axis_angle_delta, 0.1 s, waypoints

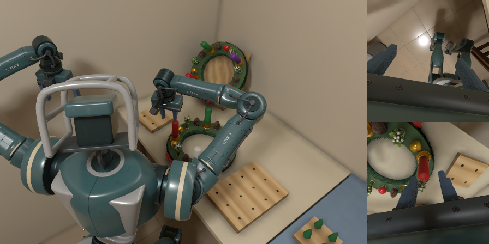R 390 -95 990, 20 -2 -98, 9 100 0, 38. L 302 286 1084, 0 0 -100, 0 -100 0, 110. Base. Camera -393 -283 1716, 72 12 -68, 18 -98 2

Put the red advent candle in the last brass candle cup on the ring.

right position: -6.6 3.4 1.5; rotation: 0.01 1.00 0.01 3.7; gripper: 7.7
left position: 0.0 0.0 0.1
base: 0.0 0.0 0.0
